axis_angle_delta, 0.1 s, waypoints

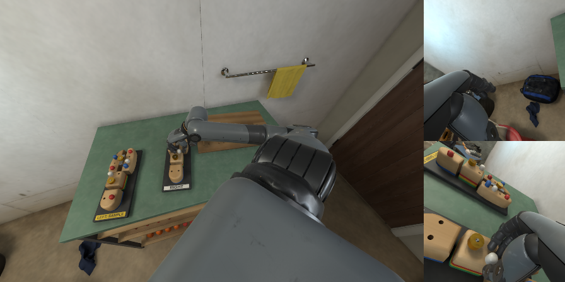R 465 -280 85, -1 0 -100, 85 52 0, 21, tips 16 28 123, 25 67 124, 6 64 124, -14 43 56. L 414 443 356, 0 0 -100, -100 0 0, 96, tips 17 13 122, 29 -106 123, 6 -107 125, -18 -107 121. Base. Head -52 50. Camera 97 -61 629, 39 -51 -77, -79 -61 0

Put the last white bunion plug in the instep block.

right position: 0.0 0.0 0.0; rotation: 0.02 0.16 -0.99 0.4; gripper: 2.3; thumb: 0.0 -0.1 0.0; index: 0.0 0.2 0.0; middle: 0.0 0.2 0.1; ring: 0.0 0.0 0.0
left position: 0.1 0.0 0.0
base: 0.0 0.0 0.0
head: 0.5 -0.1
